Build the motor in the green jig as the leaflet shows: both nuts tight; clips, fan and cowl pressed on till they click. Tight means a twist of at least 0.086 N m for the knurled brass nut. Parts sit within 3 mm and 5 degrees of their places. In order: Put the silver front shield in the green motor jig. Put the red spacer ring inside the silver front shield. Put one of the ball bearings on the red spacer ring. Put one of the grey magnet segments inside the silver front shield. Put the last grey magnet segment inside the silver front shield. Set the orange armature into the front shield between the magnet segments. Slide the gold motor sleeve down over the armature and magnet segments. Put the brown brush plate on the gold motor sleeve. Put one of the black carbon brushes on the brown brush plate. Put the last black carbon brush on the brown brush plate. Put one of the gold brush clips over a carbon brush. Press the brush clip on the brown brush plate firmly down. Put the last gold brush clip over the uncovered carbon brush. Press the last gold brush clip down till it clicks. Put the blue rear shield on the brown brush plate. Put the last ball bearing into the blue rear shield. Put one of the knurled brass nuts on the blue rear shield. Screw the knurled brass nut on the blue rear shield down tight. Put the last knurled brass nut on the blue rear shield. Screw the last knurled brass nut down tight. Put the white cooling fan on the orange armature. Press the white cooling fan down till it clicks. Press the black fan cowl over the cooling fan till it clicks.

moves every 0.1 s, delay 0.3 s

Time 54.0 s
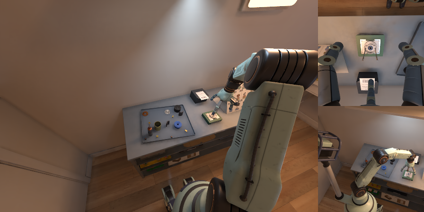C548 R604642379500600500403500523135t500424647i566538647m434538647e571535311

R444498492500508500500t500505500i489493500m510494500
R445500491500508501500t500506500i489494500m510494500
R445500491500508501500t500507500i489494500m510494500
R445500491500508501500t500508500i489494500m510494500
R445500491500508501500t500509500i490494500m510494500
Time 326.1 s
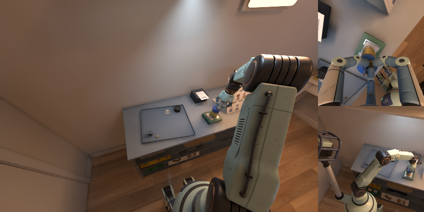C548 R610648382500600500527500404009t500487631i512506631m489506631e575541315

R500500500500495500500t500499500i501500500m499501500
R500500500500483500500t500499500i501501500
R500500500500469500500t500499500
R500500500500457500500
R500500500500448500500
R500500500500446500500
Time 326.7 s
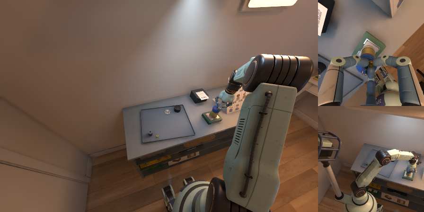C548 R610648382500600500544500410012t500486631i513506631m488507631e575541315

R500500500500450500500i500499500
R500500500500469500500
R500500500500488500500
hold
hold
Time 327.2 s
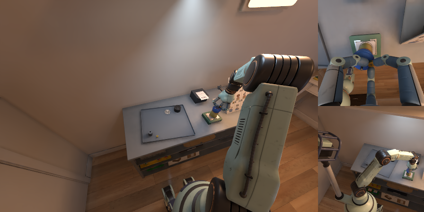C548 R610648382500600500597500478013t500485631i513507631m488507631e575540315

R500501500500501500500t500503501i497499501m502499501
R500501500500505500500t500503499i495498498m504497498
R500500500500517500500t500505497i492496495m508495495
R500500500500531500500t500506496i491496493m508495494
R500501500500544500500i491496493m508495493
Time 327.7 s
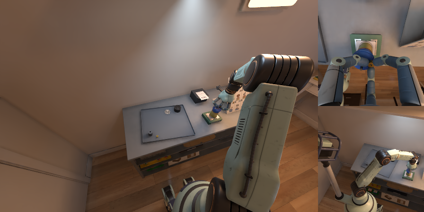C548 R610648382500600500598500481011t500486632i512506632m488507632e575540315

R500500500500552500500t500506496i490496493m509494493
R500500500500554500500i489495492m510494492
R500500500500550500500t500507495i488495491m511493491
R500500500501532500500t500508495
hold
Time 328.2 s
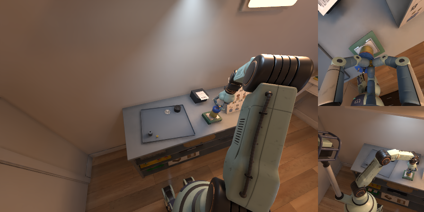C548 R610648382500600500561500421009t500487631i511505631m489507631e575541315

R500500500500502500500t500506496i490496493m509494493
Rt500504497i493497495m507496495
hold
Rt500503498i495498496m505497496
R500500500500499500500t500501499i498499499m502499499
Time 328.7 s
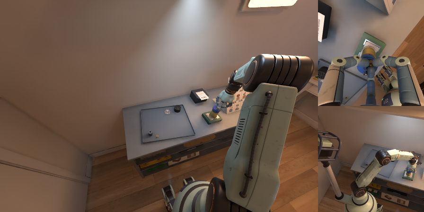C548 R610648382500600500526500404009t500487631i511505631m489507631e575540315

R500500500500495500500t500499500i501501500m499500500
R500500500500483500500m499501500
R500501500500469500500t500499500
R500501500500456500500
R500500500500448500500
R500500500499446500500
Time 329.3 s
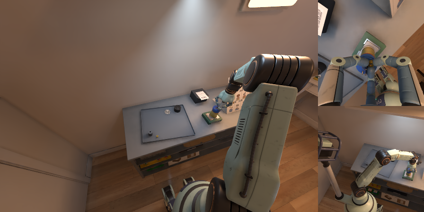C548 R610648382500600500543500410012t500486631i513506631m488507631e575540315

R500500500499450499500i500499500
R500500500500469500500
R500500500500489500500
hold
hold
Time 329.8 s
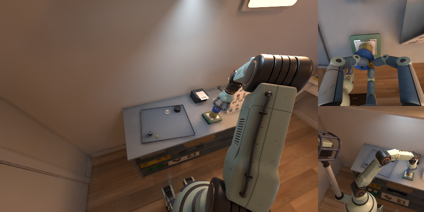C548 R610648382500600500598500478013t500485631i513507631m488508631e575541315

R500500500500501500500t500503501i497500501m498500501
R500500500500504500500t500503499i495498498m504497498
R500500500500517500500t500506497i491496494m508495495
R500500499500532500500
R500500499501544500500t500505497i491496494m508495495
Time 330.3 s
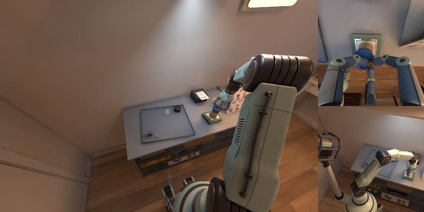C548 R610648382500600500598500481012t500486632i512506632m487508631e575541315

R500500500501551500500t500506496i490496493m508495494
R500500500500554500500i490495492m509494493
R500500500500550500500t500507495i489495492m510494493
R500500500501532500500i488494491m511494492
Rm510494492
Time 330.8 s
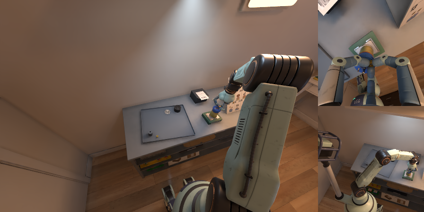C548 R610648382500600500561500421009t500487631i512505631m489507631e575540315

R500500500500502500500t500505496i491496493m508495494
Rt500504497i493497495m506496496
Rm505496496
hold
Rt500503498i495498496m504497497
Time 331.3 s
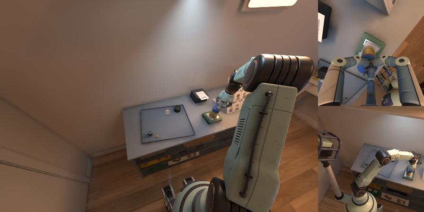C548 R610648382500600500526500404009t500487631i512505631m489507631e575540315

R500500500500499500500t500501499i498499499m502499499
R500500500500495500500t500499500i501501500m499501500
R500500500500483500500t500498500
R500500500500469500500t500499500
R500501500500456500500
R500501500500448500500
R500500500499446500500
